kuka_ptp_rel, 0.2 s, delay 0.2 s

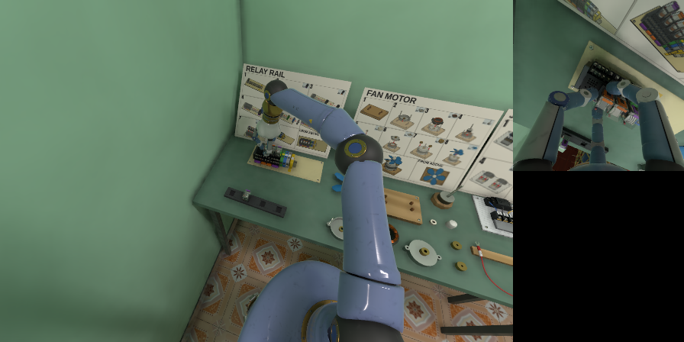R joints -8 69 64 55 127 -78 -36, 576 350 60, -2 11 -99, 1 -99 -11, 21, tips 0 -9 144, 21 10 145, -21 10 144. Torso joints 470. Base. Head 20 53. Camera 10 177 686, 57 21 -80, 35 -94 0

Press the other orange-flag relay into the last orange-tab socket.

PTP_REL {A1 -0.03, A2 -0.35, A3 0.18, A4 -0.27, A5 0.18, A6 -0.51, A7 -0.11}
GRIP(47.3)
SET_thumb({thumb_x 0.0, thumb_y -8.8, thumb_z 1.2})
SET_index({index_x 3.5, index_y 2.4, index_z 0.6})
SET_middle({middle_x -5.2, middle_y 3.9, middle_z 0.7})
